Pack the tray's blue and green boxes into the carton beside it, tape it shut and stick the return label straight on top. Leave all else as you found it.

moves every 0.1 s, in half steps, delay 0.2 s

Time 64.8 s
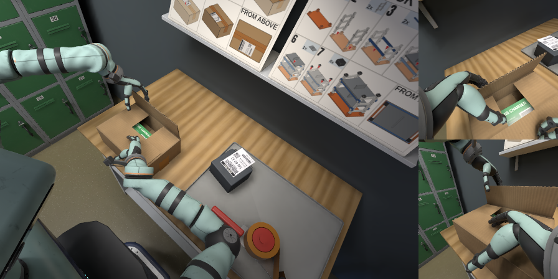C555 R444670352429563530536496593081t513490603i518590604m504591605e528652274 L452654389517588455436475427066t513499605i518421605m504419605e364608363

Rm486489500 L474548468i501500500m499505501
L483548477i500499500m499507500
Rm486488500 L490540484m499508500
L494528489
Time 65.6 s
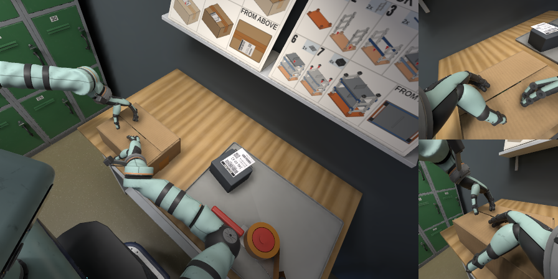C555 R444670352429563531536495593081t513490603i518590604m503591605e528652274 L444667380517587454436475427063t513499605i518422605m504425605e354607357

Rm487488500 Lm499500500
hold
R505514495 Lm499499500
R507504493m487488501 Lm499498500
R512490490m487488501
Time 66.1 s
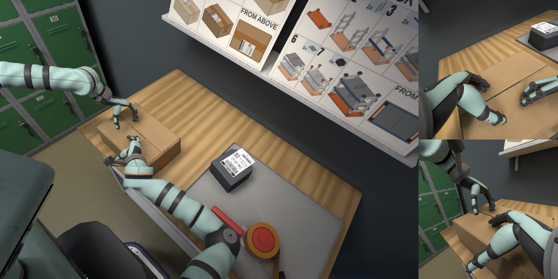C555 R444670352429563531536495593081t513490603i518590604m503590605e528652274 L444667379517588455436474427063t513499605i518422605m503425605e354607357

R517468482 Lm499497500
R524446477
R541432472494504501500m497498500e542446490 Lm499495501
R560430466496508499500m499502500e552442477 L502496498m500495501
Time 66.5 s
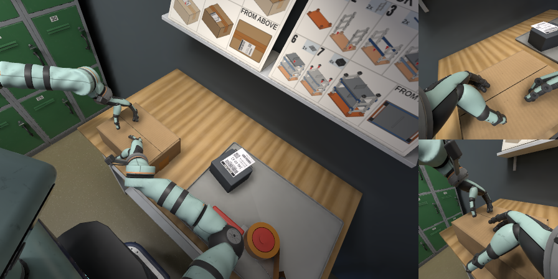C555 R447666351429564530537498593081t513490603i518590604m493581606e530650274 L444667380516587454436474427063t513499605i518422605m503425605e354607357

R578446467496512497500m506509499e557454460 L502488500m500494501
R590464467497514495500m508509499e556464448 L502474500t500500499
R596472468497516495500m509508499e555468439 L502450500m500494500
R598474468496516497500e552468435 L507428497
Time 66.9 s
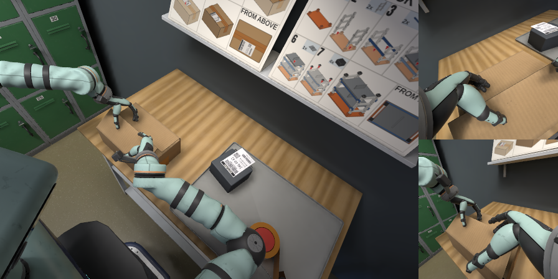C555 R460653345431565532542500591081t513490603i518590604m493582606e541639269 L444666380516587454436474427064t513500605i518422605m503424606e354607357

R598474468496516497500m504502500 L516414486502500500500
R596476466497516495500 L532414472504500501500m500501499
R596476464497518495500 L555438454506500501500m500503500
R597476462499518496500 L574466440508502501500m500503500
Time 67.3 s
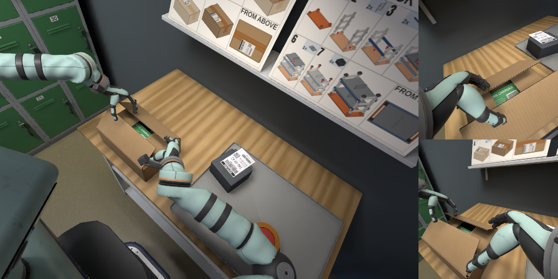C555 R481647339437567539553501585081t513490603i518590604m502589605e552632255 L446652379516588455436474427067t513499604i518422605m503418606e353603356

R597478460499516496500 L583484433510502501500m500503500e571504539
R593480457496516497500 L585490430512500502500
R590480453496518497500 L585490430512500502500
R587480446498518498500 L583488431510500499500
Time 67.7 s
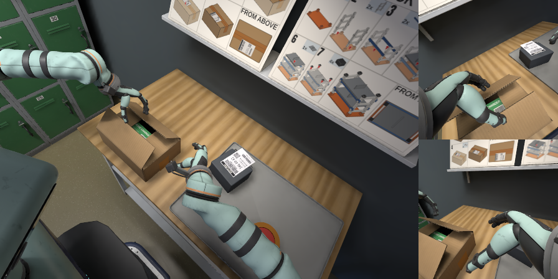C555 R505642330445570546565500576081t513490603i518590604m503590605e561624233 L463644366515591461436479426065t513500604i518422605m503421605e369603364

R585482442498518498500 L581490429510500499500
R583482442496516497500 L581494429510502501500
R582484439496516497500 L581496429510502501500
R582486437498518498500 L581500431510500499500
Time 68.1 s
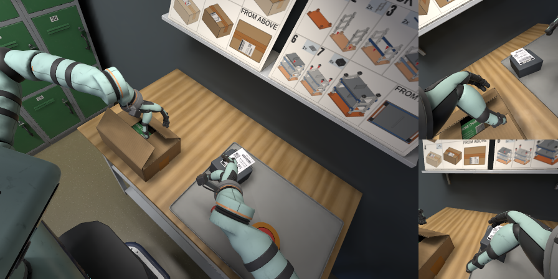C555 R522638320452571552573500568081t513490603i518590604m503590605e562619217 L479642353514594468437483425065t513500604i518422605m503422605e385602368

R580486437498518500500 L579504431510500499500
R578484437498516500500 L577506429508500499500
R578484437498516498500 L577510429508500499500
R578484437498518498500 L575514428508500499500
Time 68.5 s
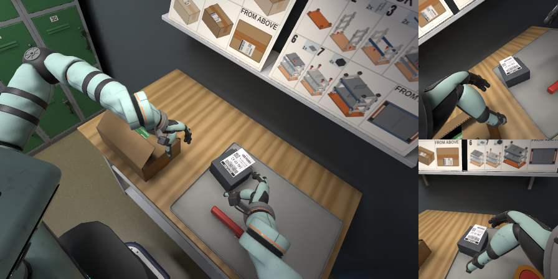C555 R541635307460572556582501558081t513490603i518590604m503590605e557610196 L497643338512596475436488424065t513500604i518422605m503422605e411599367

R578484437498518498500 L573518430508500499500
R576484440498516500500 L573520430506502499500
R566486447498514500500 L573522430506502499500
R555488456498514498500 L573524430506500499500
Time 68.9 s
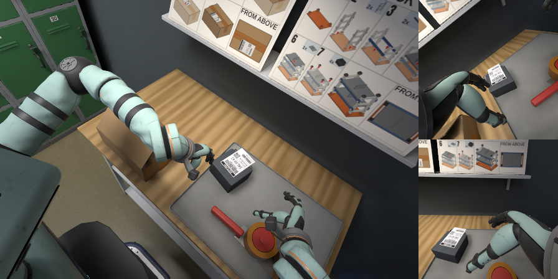C555 R559632293468573560588500547081t513490603i518590604m503590605e547600181 L515646322511598482436493423065t513500604i518422605m503422605e434597357

R537490469498510498500 L573524432506500499500
R521492483 L569528433506500499500
R507496493498502500500 L561544440506500499500
L549564453504500499500
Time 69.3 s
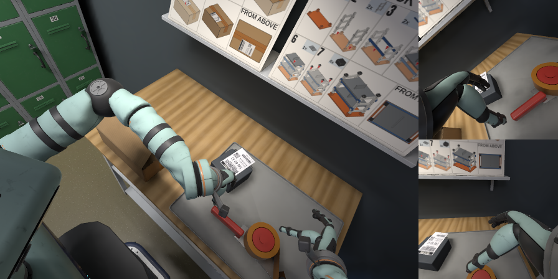C555 R573630283474574562592500538081t513490603i518590604m503590605e541593176 L533653305509599487436496423065t513500604i518422605m503422605e457601337

L526572472502500498500
R496496501 L508568489
L500550498
L498530502
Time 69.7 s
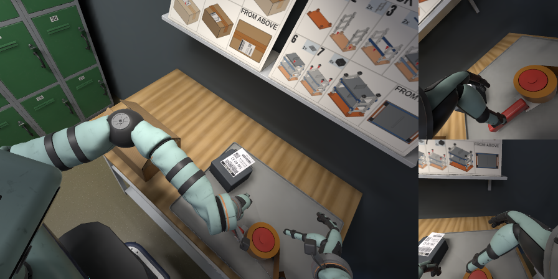C555 R574630283475574562593500538081t513490603i518590604m503590605e541593176 L543667296509599491436499423065t513500604i518422605m503422605e465611328

L496512501
hold
hold
hold
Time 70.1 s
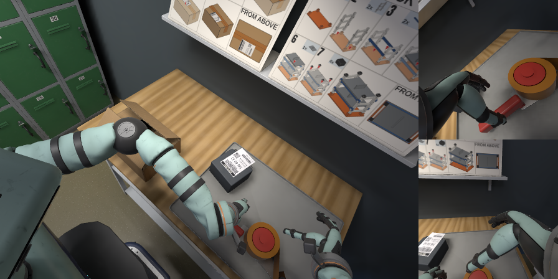C555 R574630283475574562593500538081t513490603i518590604m503590605e541593176 L543673296510599491436499423065t513500604i518422605m503422605e465613328

hold
hold
R494496501 L496498501
R491496503 L493498503
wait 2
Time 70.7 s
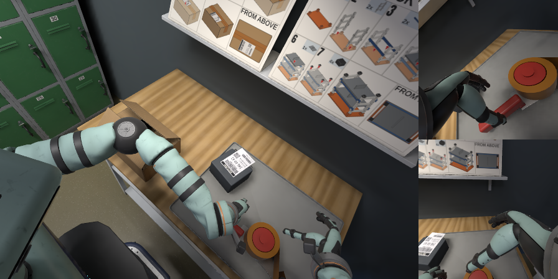C555 R573630283475574562593500538081t513490603i518590604m503590605e541594176 L543673297510599490436499423065t513500604i518422605m503422605e465614328

hold
L496506499t500493500i500505500m500505500
L496516499
L496530497500502498500i500505500m500505500
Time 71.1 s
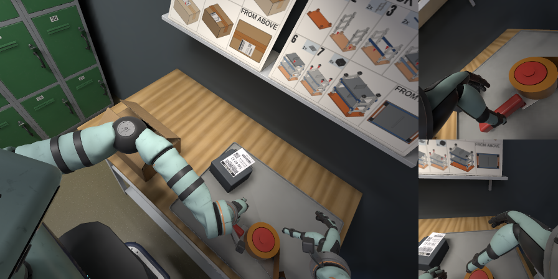C555 R573630283475574562593500538081t513490603i518590604m503590605e541594176 L542674297510599490436499423063t513499604i518423605m503423605e465614328

L498542498t500496500m500501500
L496548499t500486500i500509500m500505500
L496550499t500496500i500502500m500501500
L496548497t500502500m500502500
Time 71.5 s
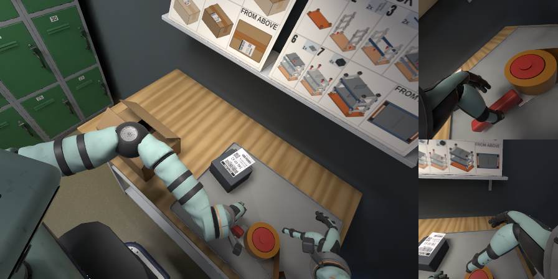C555 R573630283475574562593500538081t513490603i518590604m503590605e541594176 L542683297510599490435499424049t513490604i518429605m503428605e465620328

L496546499500502498500
L496534499
L496522499
L496510499
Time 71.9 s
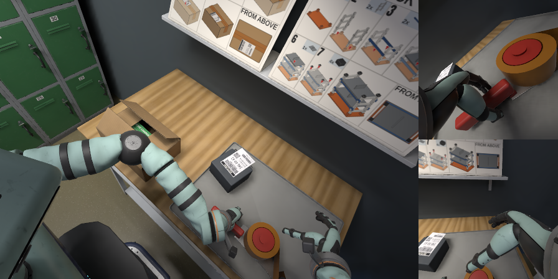C555 R573630283475574562593500538081t513490603i518590604m503590605e541594176 L542693296511599490434500424049t513491604i518430605m503429605e465625327

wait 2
Lt500496500i500503500m500503500
Lt500494500i500505500m500505500
Li500505500m500505500
Lt500495500i500505500m500505500
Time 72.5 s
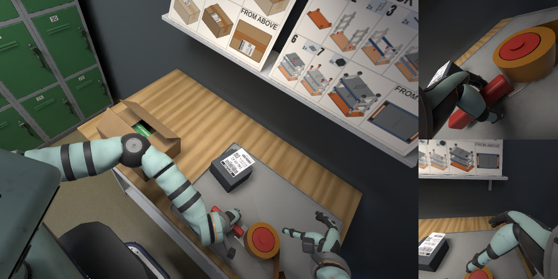C555 R573630283475574562593500538081t513490603i518590604m503590605e541594176 L542695296511599491434500425047t513490604i518431605m503431605e465628326

Lt500496500i500505500m500505500
Lt500496500i500505500m500505500
Li500505500m500505500
Lt500497500i500505500m500505500
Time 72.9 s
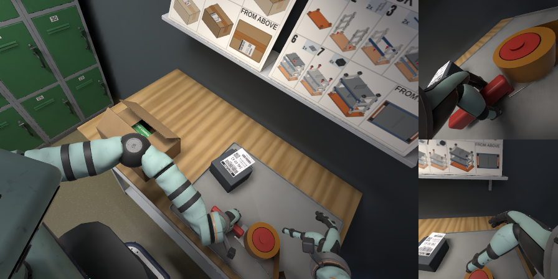C555 R573630283475574562593500538081t513490603i518590604m503590605e541594176 L542695296511599491434500425036t513485604i518437605m503436605e465628326

Lt500497500i500505500m500505500
Lt500497500i500505500m500505500
Lt500496500i500505500m500505500
Li500505500m500505500
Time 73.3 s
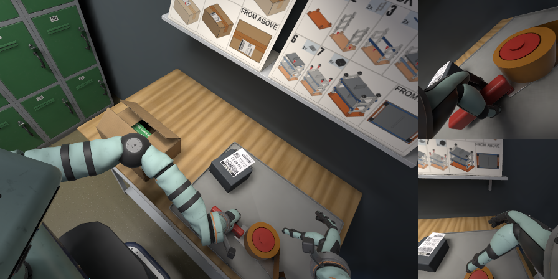C555 R573630283475574562593500538081t513490603i518590604m503590605e541594176 L542695296511599491434500425027t513482604i518443605m503442605e465628326

Lt500496500i500505500m500505500
Lt500496500i500501500m500505500
Lt499500500i500502500m500501500
Lt501487497i500510497m500504498
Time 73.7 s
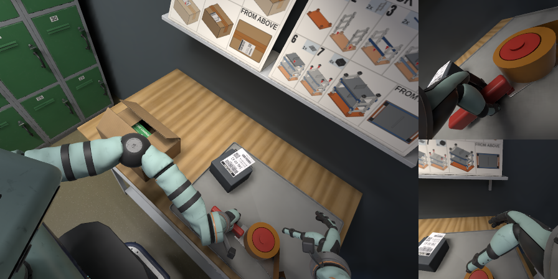C555 R573630283475574562593500538081t513490603i518590604m503590605e541594176 L542695296511599491434500425019t513479604i518447606m503448605e465628326

Lt502474490i499519492m500508495
Lt504466484i499524488m501511494
hold
Lt502481491i499517492m500506498
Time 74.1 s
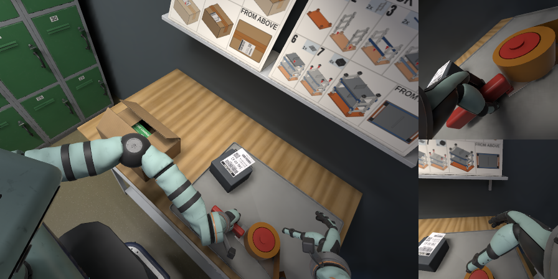C555 R573630283475574562593500538081t513490603i518590604m503590605e541594176 L542695296511599490434500424000t514465600i517456603m504456602e465628326

Lt502484493i500518491
Li499519491
Lt502481491i498521490m500504499
Lt501494497i500510494m501506493
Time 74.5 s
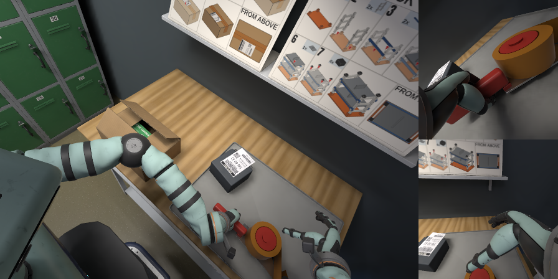C555 R573630283475574562593500538081t513490603i518590604m503590605e541594176 L542695296511599491435500424000t514464600i517455603m503460601e465628326

Lt497520501i499511494m501512489
Lt497520501i498514492m501513488
Lt498519501i498515490m499512487
Lt499510500i498514489m498510487
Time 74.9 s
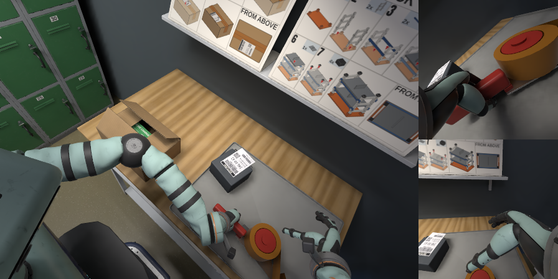C555 R573630283475574562593500538081t513490603i518590604m503590605e541594176 L542695296511599491435500424000t513472601i517461600m504468594e465628326

Lt500503500i498513488m497509486
Lt500498500i500509489m498508485
Lt501490500i500505493m501507486
Lt503483497m504504488
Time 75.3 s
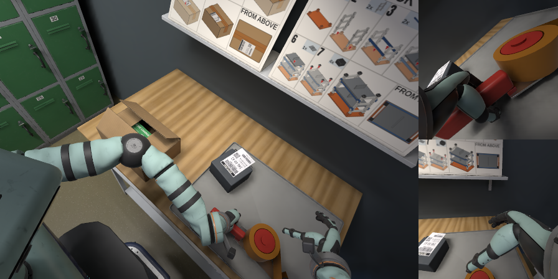C555 R573630283475574562593500538081t513490603i518590604m503590605e541594176 L542695296511599491434500424000t512486602i516475590m503479581e465628326

Lt501482497
L496496499500500500500t497487497i500503496
Lt495491497i500504494m503503492
L498496500
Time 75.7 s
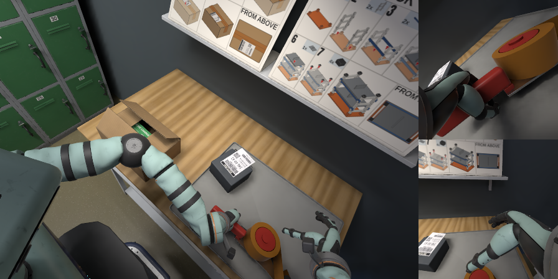C555 R573630283475574562593500538081t513490603i518590604m503590605e541594176 L542695296511599491434500424000t514478601i516477586m505481574e465628326

Lt504504501i500497499m500496499
Lt512519503i500497498m499496498
Lt512521503i500495500
Lt512522501i500496499
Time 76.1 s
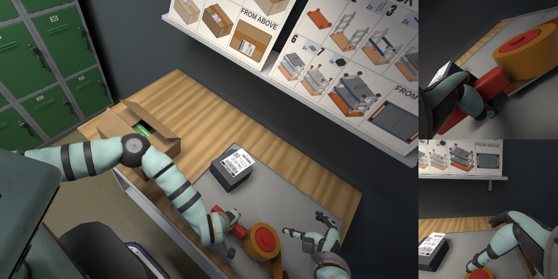C555 R573630283475574562593500538081t513490603i518590604m503590605e541594176 L542695296511599491434500424000t517483602i516475584m505478573e465628326

Lt513517498i499497498
Lt513507497i499502494
Lt515499497i500503492
Lt515495496i500503492
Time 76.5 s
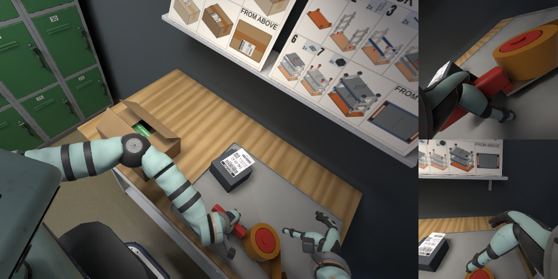C555 R573630283475574562593500538081t513490603i518590604m503590605e541594176 L542695296511599491434500424019t531505603i516471582m504477573e465628326

Lt513496496i501504491
Lt513496495i502505489
Lt511496495i502505488
Lt509497496i502504489
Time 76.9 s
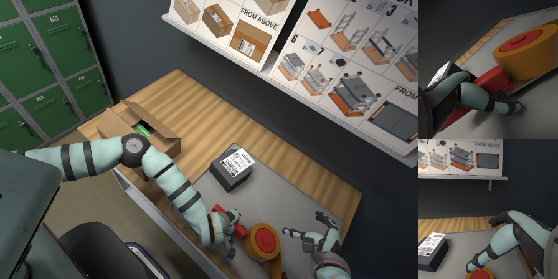C555 R573630283475574562593500538081t513490603i518590604m503590605e541594176 L542695296511599491434500424013t550501598i516475574m504477572e465628326

Lt510498495i500502491
Lt511499494
Lt511499493
Lt511498493
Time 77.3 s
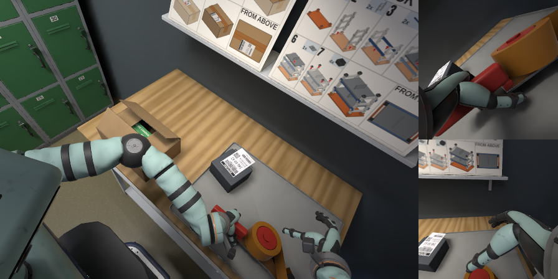C555 R573630283475574562593500538081t513490603i518590604m503590605e541594176 L542695296511599491434500424008t563498592i517477569m504476572e466628326

L496494499t510498492
Lt510497492
Lt508496492
Lt506497494
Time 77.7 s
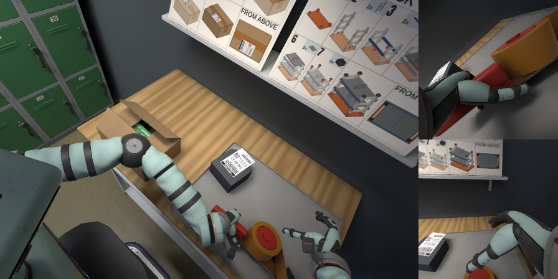C555 R573630283475574562593500538081t513490603i518590604m503590605e541594176 L542695296511599491434500424007t575496584i517477569m504476572e466628326

Lt502499498
Lt493494506i499498496m500499494
Lt489484509
Lt487474509m500499494
